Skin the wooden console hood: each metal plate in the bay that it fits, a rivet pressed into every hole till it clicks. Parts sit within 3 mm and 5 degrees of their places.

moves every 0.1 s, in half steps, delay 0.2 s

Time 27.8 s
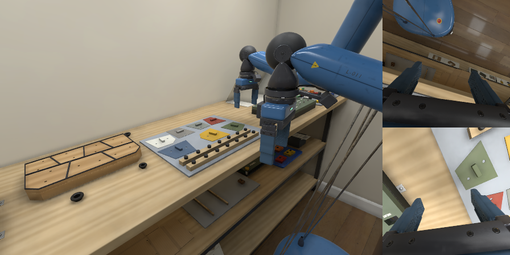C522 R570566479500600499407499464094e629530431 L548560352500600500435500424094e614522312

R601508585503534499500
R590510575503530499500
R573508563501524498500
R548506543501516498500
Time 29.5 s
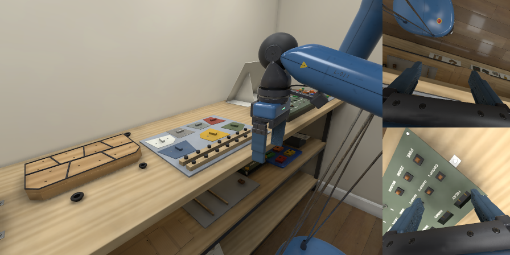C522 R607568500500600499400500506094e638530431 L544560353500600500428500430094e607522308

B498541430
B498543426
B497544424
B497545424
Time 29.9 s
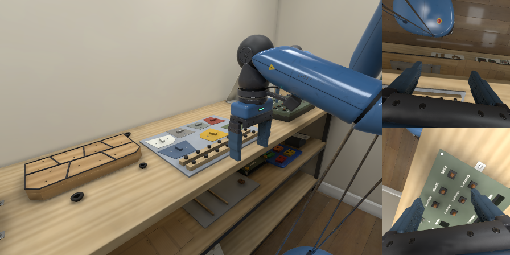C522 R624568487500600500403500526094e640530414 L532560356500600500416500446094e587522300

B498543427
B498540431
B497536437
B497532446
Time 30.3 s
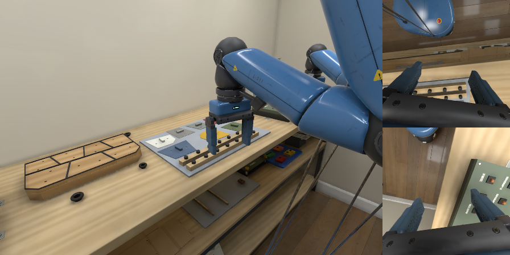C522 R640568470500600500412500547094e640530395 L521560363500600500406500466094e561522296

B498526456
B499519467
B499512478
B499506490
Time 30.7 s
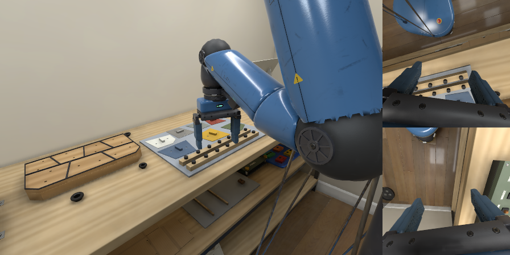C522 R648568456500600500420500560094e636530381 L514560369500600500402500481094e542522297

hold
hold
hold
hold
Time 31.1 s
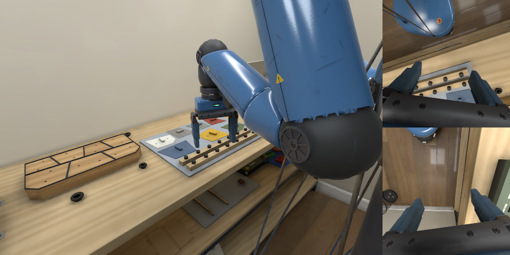C522 R650568454500600500422500562094e635530378 L514560371500600500401500484094e538522298

hold
L498502506500498500460
L501508515500496500460
L505520540500490500460
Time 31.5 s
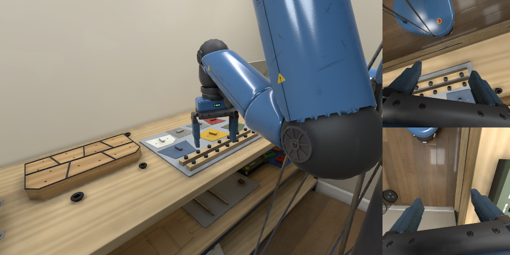C522 R649568454500600500422500562094e635530378 L514560371500600500401500484094e538522298

L505532568500480500460
L505544598500472500460
L506552619501466498471
L508552632501464498500
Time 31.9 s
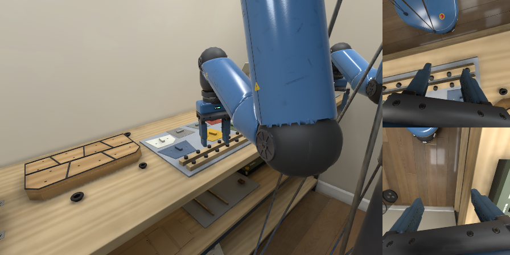C522 R650568454500600500422500562094e635530378 L515565382500600500404500473054e533526304

L509544635500462500500
L509530635502462501500
L508516631502462501500
L507506622503466499500
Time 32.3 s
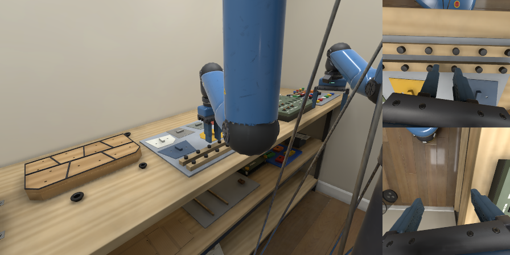C522 R649568454500600500422500562094e635530378 L516576411500600499415499447030e525532330

L506500608503470499500
L505500580502478501500
L503500550502486501500
L501498522501492498500
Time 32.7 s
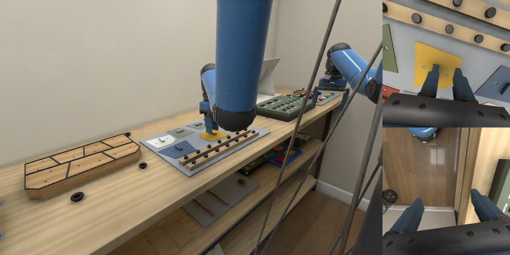C522 R649568454500600500422500562094e635530378 L518578436500600500430500428030e523531355

L500498506
hold
hold
hold
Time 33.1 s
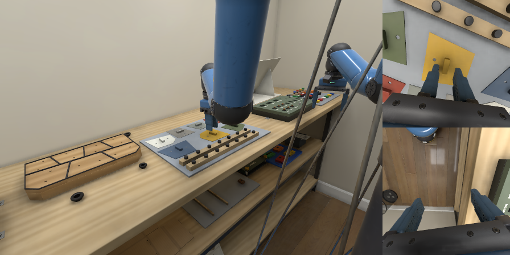C522 R649568454500600500422500562094e635530378 L519578441501600500434500425030e523530362

L500510500
L503522499
L503528497
L503526499501500503470
L500516500
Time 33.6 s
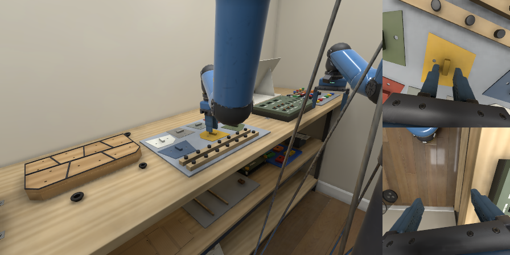C522 R649568454500600500422500562094e635530378 L519580441501600500434500425030e523530361

L500506500500500500500
hold
L500500500
hold
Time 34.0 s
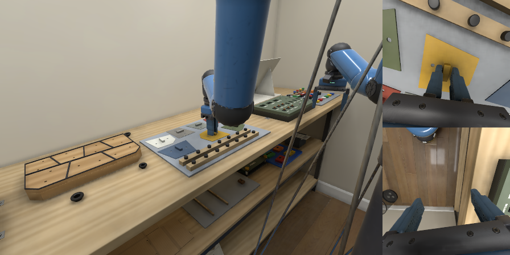C522 R649568454500600500422500562094e635530378 L519584440500600500434500425012e523530361

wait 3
L500494500
L500484500
L498462499
L493446495500498500500
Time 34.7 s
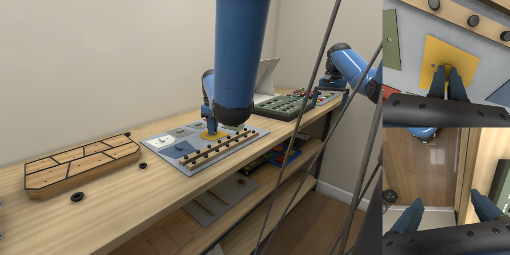C522 R649568454500600500422500562094e635530378 L519583440500600500434500425012e523530361

L478442486500492500500
L454450473500486500500
L426470458500478500500
L401488445498470499500
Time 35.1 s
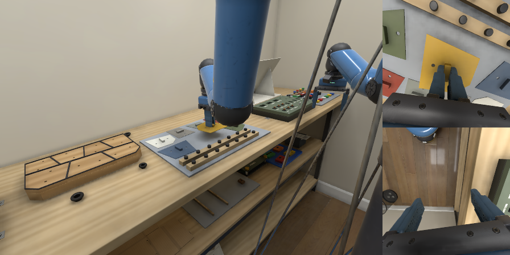C522 R650568454500600500422500562094e635530378 L514571437500600501438501421012e522530359

L387498436498464499500
L380500431499462502500
L378500431499462502500
L378500431499464502500
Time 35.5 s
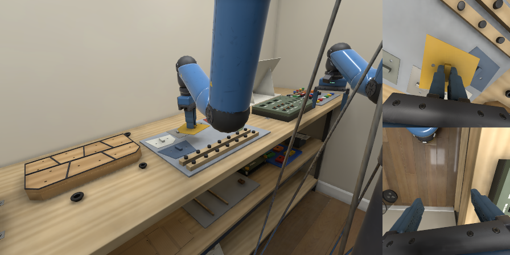C522 R649568454500600500422500562094e635530378 L490569424501600501460501408012e519532353

L378500431499464502500
L378500431499462502500
L376500432499462502500
L376500432497462501500
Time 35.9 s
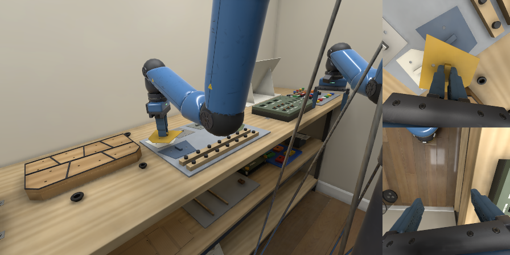C522 R650568454500600500422500562094e635530378 L467569411501600501483501401012e515532351

L376500432497462501500
L376500430499462502500
L376500430499462502500
L376498432499462502500
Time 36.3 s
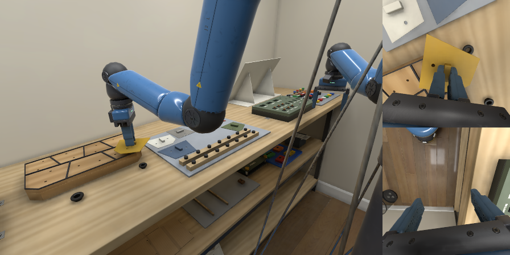C522 R649568454500600500422500562094e635530378 L440570397501600500512500401012e506530352

L376498432499462502500
L378498432499462502500
L381498434499464502500
L388500438499466502500
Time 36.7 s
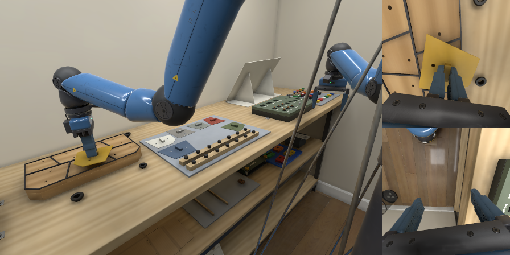C522 R649568454500600500422500562094e635530378 L413570382501600501540500408012e489525353

L409504450499474502500
L434508464499482502500
L464508481499488502500
L486506493
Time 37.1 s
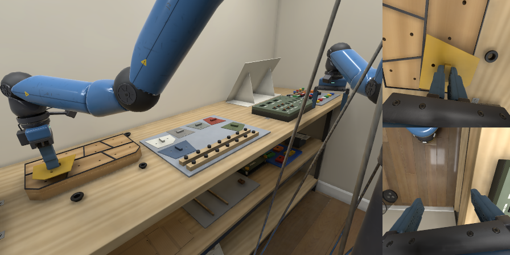C522 R649568454500600500422500562094e635530378 L392571369501600501559500419012e471514351

hold
L499500502
hold
hold
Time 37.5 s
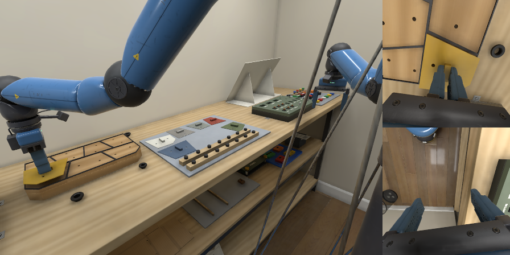C522 R649568454500600500422500562094e635530378 L388572368500600500562500422012e467511351

hold
L501504498498500495500
L503508499497500490500
L500508500499500491500
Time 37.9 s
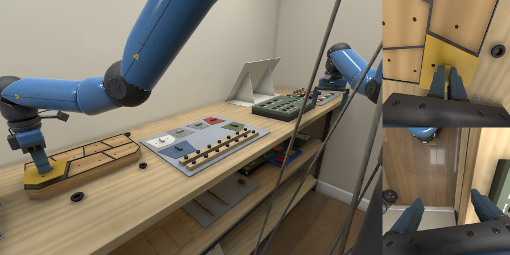C522 R649568454500600500422500562094e635530378 L388572368500600500562500422012e467511351

L500508500500500494500
L498504499
L498502499
L498502499499500502500
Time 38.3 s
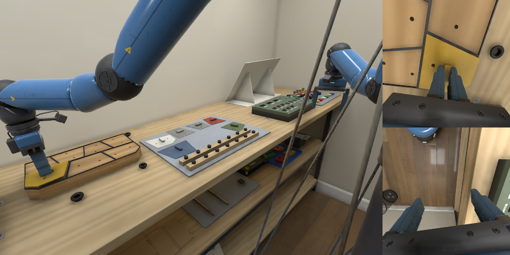C522 R649568454500600500422500562094e635530378 L388574368506600499562495422012e463508352

L498502499501500504500
L498504499502500507500
L498506499501500509500
L501506498502500507500
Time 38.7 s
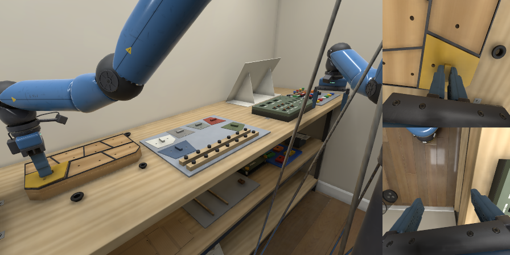C522 R650568454500600500422500562094e635530378 L388575368504600500562497422012e464509351

L501504498501500504500
hold
L501502498
hold
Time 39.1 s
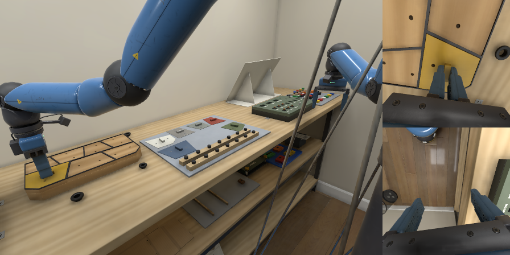C522 R650568454500600500422500562094e635530378 L388576368500600500562500422012e466511351

hold
L501502498500500500510
hold
hold
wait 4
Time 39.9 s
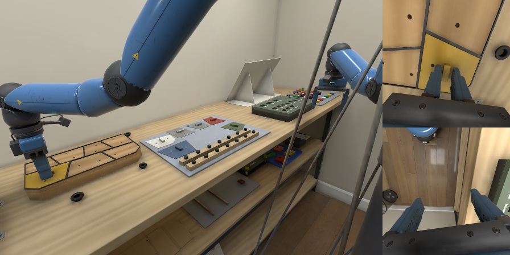C522 R649568454500600500422500562094e635530378 L388576367500600500562500422022e466511351

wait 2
L500492500
L502486501500500500508
L507478505500502500500
L517474511500504500500
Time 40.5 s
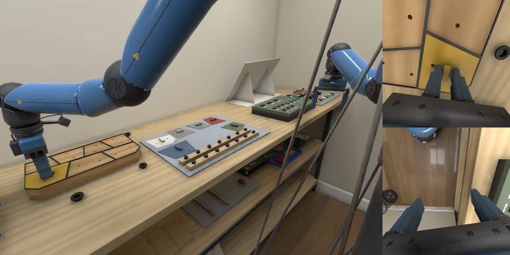C522 R649568454500600500422500562094e635530378 L388576368500600500562500422022e466511351

L539480522500510500500
L562492535500516500500
L586498550500520500500
L602500560501524498500
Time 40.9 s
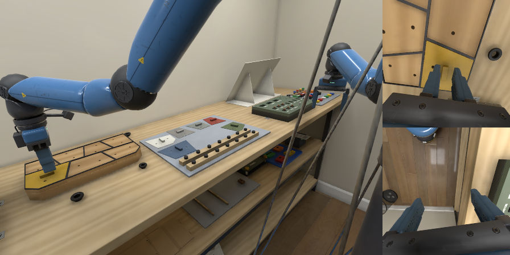C522 R649568454500600500422500562094e635530378 L393571370499600500559500419030e471514352

L612500566501528498500
L614500567500528500500
L614502567500528500500
L614502567501528498500
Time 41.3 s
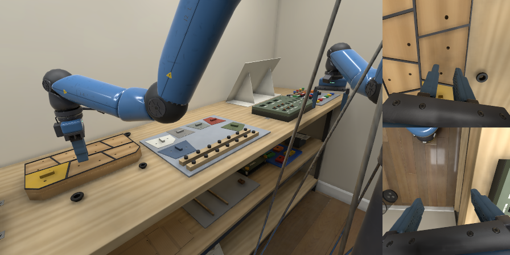C522 R649568454500600500422500562094e635530378 L414571382499600500544500410030e487524353

L614500567501528498500
L614500567501530498500
L614502567501528498500
L615502569501528498500
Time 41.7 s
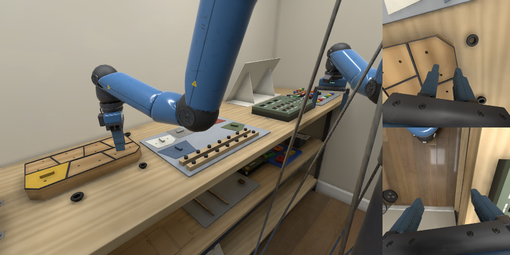C522 R649568454500600500422500562094e635530378 L439571397499600500524500403030e504529353

L615500569501528498500
L613500569501528498500
L613500569501528498500
L615500569501530498500
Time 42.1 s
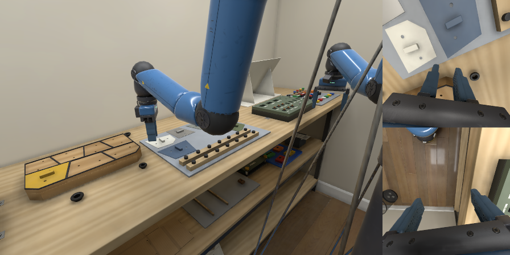C522 R649568454500600500422500562094e635530378 L467571413499600500500500400030e515532352

L616500567501530498500
L613500569501528498500
L613500569501528498500
L615500569501528498500
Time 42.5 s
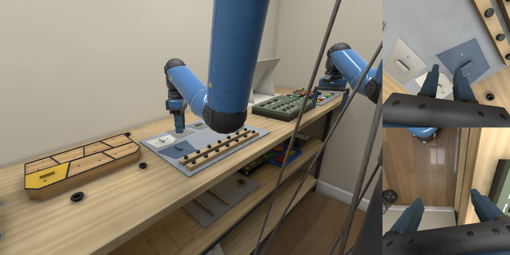C522 R649568454500600500422500562094e635530378 L489571426499600500480500402030e518531354

L615500569501528498500
L615500571501528498500
L615500571501528498500
L612502568501528498500
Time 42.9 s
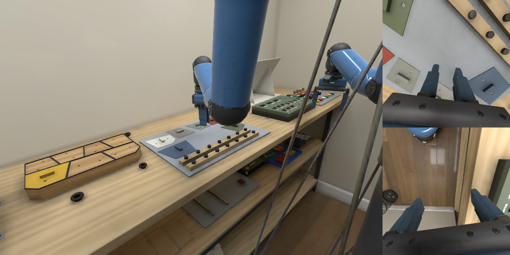C522 R649568454500600500422500562094e635530378 L514571440499600500460500408030e522530363

L602508560501524498500
L586516550501520498500
L559524536503516499500
L534528523503510499500
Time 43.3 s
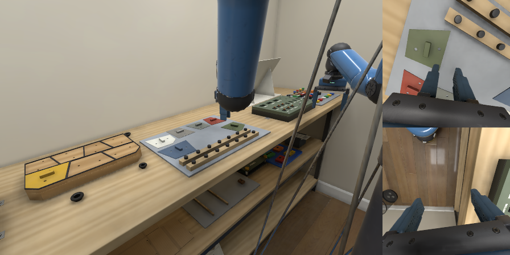C522 R649568454500600500422500562094e635530378 L538572454500600499443499418030e529525376

L515520512
L505510504
hold
L500500500500500500500
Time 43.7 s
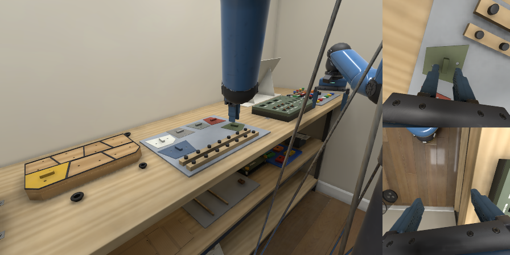C522 R650568454500600500422500562094e635530378 L547577459500600500436500423030e532522381

hold
hold
L500512500
L502522501
L503526499
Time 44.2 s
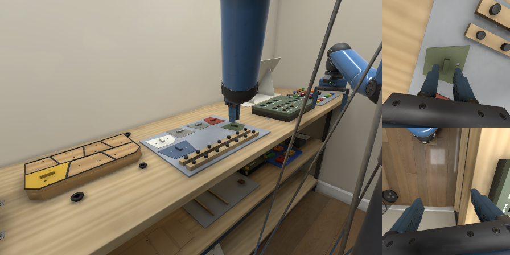C522 R650568454500600500422500562094e635530378 L547579460500600500436500423030e532522381

L502526501500500500470
L500518500
L500506500
hold
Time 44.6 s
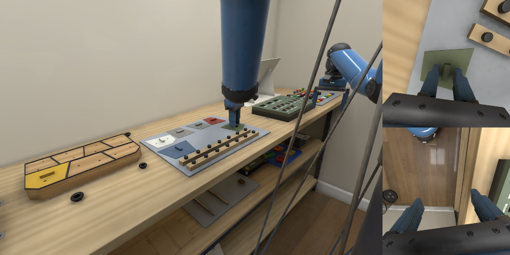C522 R649568454500600500422500562094e635530378 L547584460500600500436500423030e532522381

hold
hold
L500500500
hold
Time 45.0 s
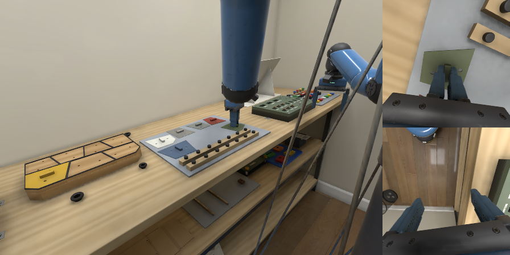C522 R649568454500600500422500562094e635530378 L547584460500600500436500423012e532522381

hold
L500494500
L500486500
L498466499
L494448498500502500500
L478444490500508500500
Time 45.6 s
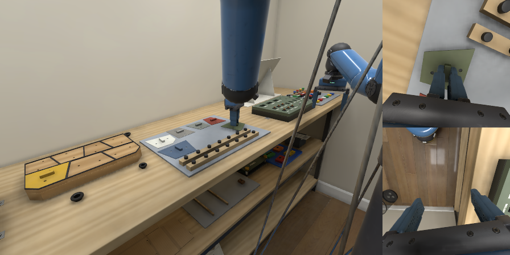C522 R649568454500600500422500562094e635530378 L547580460500600500436500423012e532522381

L457450483500514500500
L430468470500522500500
L404484461500530500500
L387496455499536502500
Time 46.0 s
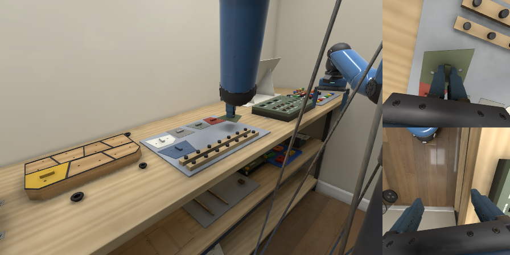C522 R650568454500600500422500562094e635530378 L540570457500600501430501428012e530523379

L377500451499538502500
L375502451497540501500
L375500451499540502500
L375500451499540502500
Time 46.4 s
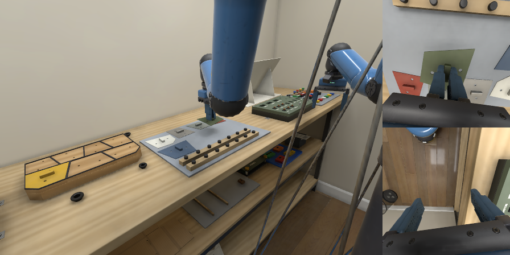C522 R649568454500600500422500562094e635530378 L515570447501600501414501450012e523527370

L373500450499540502500
L373500452499540502500
L373500450499540502500
L373500450499540502500
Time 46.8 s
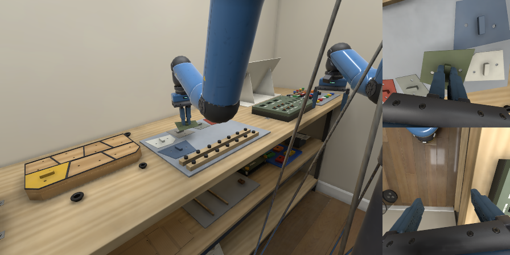C522 R650568454500600500422500562094e635530378 L488569437500600501402501478012e516529364

L373500450499542502500
L373500452499542502500
L375500453499540502500
L373498452499540502500
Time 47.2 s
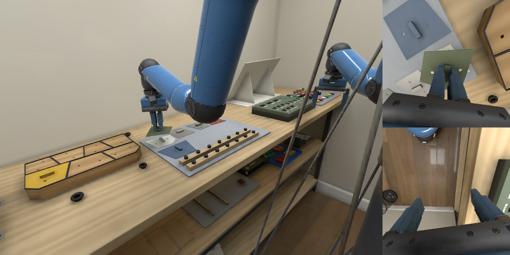C522 R649568454500600500422500562094e635530378 L460570426501600500400501509012e508528363

L373498452499540502500
L373498450499540502500
L372500449501540503500
L371500451502540501500
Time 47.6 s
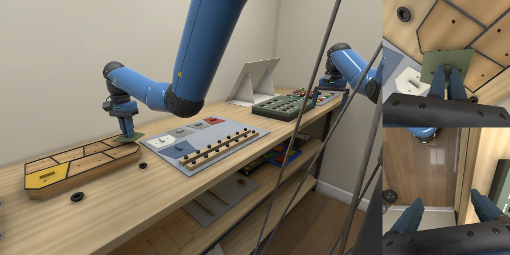C522 R649568454500600500422500562094e635530378 L433570415501600500408501539012e495524365

L373498452499540502500
L378498454499538502500
L390500458499536502500
L412502466499528502500
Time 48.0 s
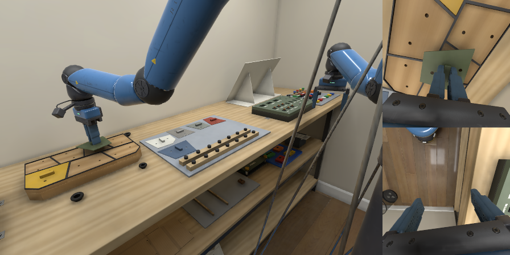C522 R649568454500600500422500562094e635530378 L405570405501600500423501564012e477515366

L439506476501520503500
L466508488
L486506497499504502500
hold
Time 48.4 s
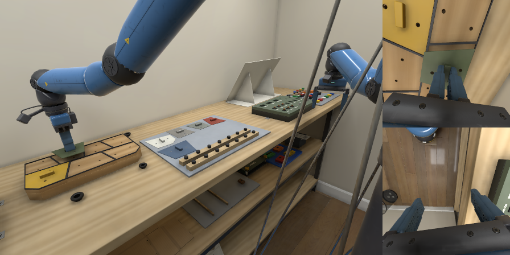C522 R649568454500600500422500562094e635530378 L388571398501600500437500578012e462502366

hold
hold
hold
L498504499502500505500
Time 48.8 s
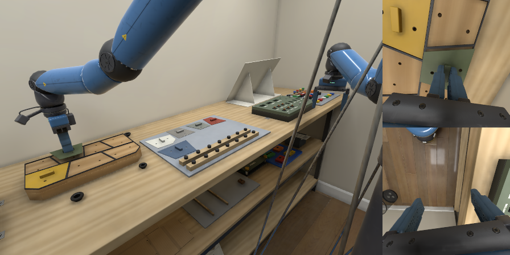C522 R649568454500600500422500562094e635530378 L388572398500600500438500578012e460500367

L496508501503500510500
L498510499503500510500
L500508500502500507500
L503506499
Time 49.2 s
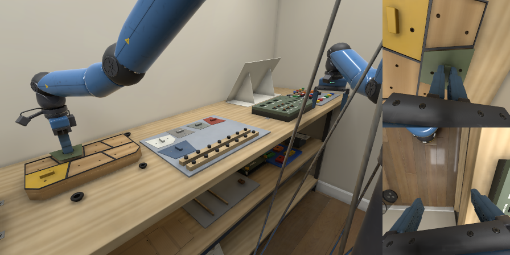C522 R649568454500600500422500562094e635530378 L387573398496600501438496578012e462502366

L503504499
L503502499499500497500
L503502499498500495500
L502504501498500493500
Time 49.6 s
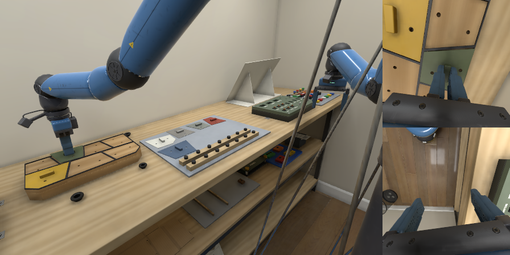C522 R649568454500600500422500562094e635530378 L388575398494600502438495578012e464505365

L500506500498500493500
L500504500500500494500
L498502499499500496500
hold
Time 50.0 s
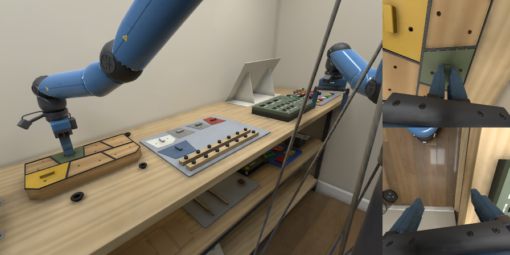C522 R649568454500600500422500562094e635530378 L388576398499600500438499578012e460500367

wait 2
L500502500500500500510
hold
L500500500
hold
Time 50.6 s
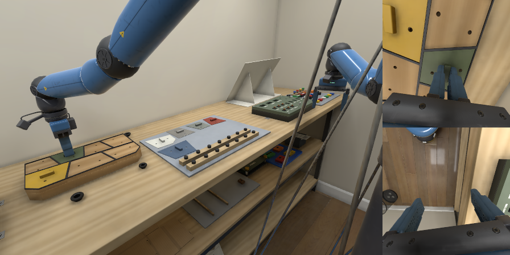C522 R650568454500600500422500562094e635530378 L387576398500600500438500578012e459498367

hold
hold
hold
hold
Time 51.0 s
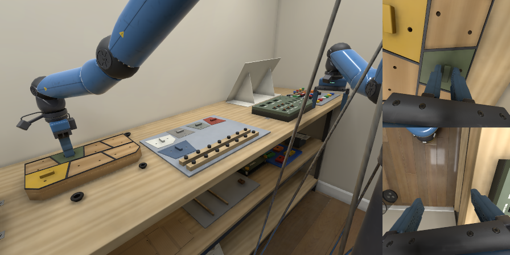C522 R649568454500600500422500562094e635530378 L387576398500600500438500578022e459498367

hold
L500494500
L502486501500500500508
L508478501500496500500
L521474501500490500500
L549482507500478500500
